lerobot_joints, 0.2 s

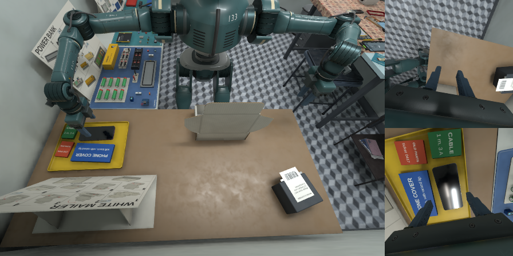R joints 101 80 -111 84 -87 81 -90, 417 -536 85, -1 0 -100, -100 -5 1, 81. L joints 107 79 -95 116 -81 99 -53, 371 362 201, 0 -2 -100, 100 -1 0, 38. Torso joints 362. Base. Camera 821 -134 726, -51 5 -86, 4 100 4
{"right_j1.pos": 101.3, "right_j2.pos": 79.9, "right_j3.pos": -111.4, "right_j4.pos": 83.5, "right_j5.pos": -86.9, "right_j6.pos": 80.6, "right_j7.pos": -89.8, "right_grip.pos": 74, "left_j1.pos": 107.4, "left_j2.pos": 79.2, "left_j3.pos": -95.3, "left_j4.pos": 116.3, "left_j5.pos": -81.0, "left_j6.pos": 98.6, "left_j7.pos": -52.9, "left_grip.pos": 34, "t1.pos": 361.8, "forward.pos": 0.0, "left.pos": 0.0, "turn_left.pos": 0.0}

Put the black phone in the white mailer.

{"right_j1.pos": 95.6, "right_j2.pos": 78.9, "right_j3.pos": -113.0, "right_j4.pos": 82.8, "right_j5.pos": -86.7, "right_j6.pos": 73.4, "right_j7.pos": -89.0, "right_grip.pos": 74, "left_j1.pos": 107.4, "left_j2.pos": 79.3, "left_j3.pos": -95.3, "left_j4.pos": 116.4, "left_j5.pos": -81.1, "left_j6.pos": 98.6, "left_j7.pos": -53.0, "left_grip.pos": 34, "t1.pos": 361.8, "forward.pos": -0.1, "left.pos": 0.1, "turn_left.pos": 0.0}
